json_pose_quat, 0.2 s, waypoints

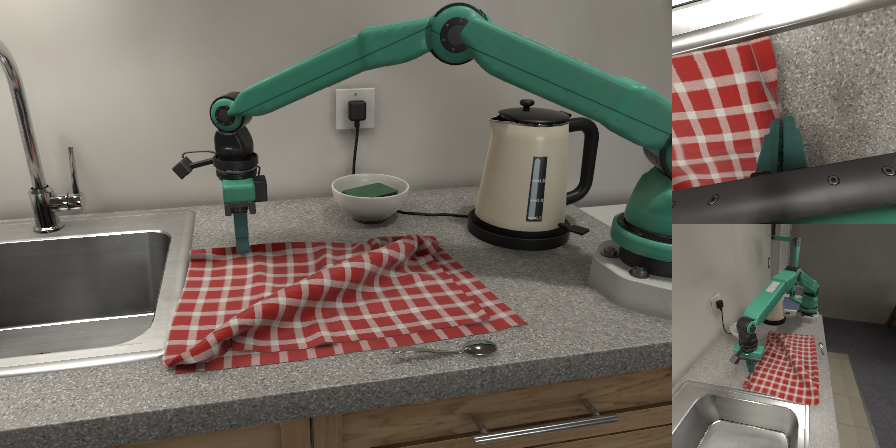R 579 257 26, 0 0 -100, 72 -69 0, 2. Camera -6 842 400, 52 -76 -38, -83 -56 -1
{"arm": {"position": [0.579, 0.257, 0.026], "rotation": [0.000, -0.921, -0.391, 0.000], "gripper": 0.002}}

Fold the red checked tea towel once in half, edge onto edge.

{"arm": {"position": [0.589, 0.249, 0.047], "rotation": [0.000, -0.921, -0.390, -0.001], "gripper": 0.005}}
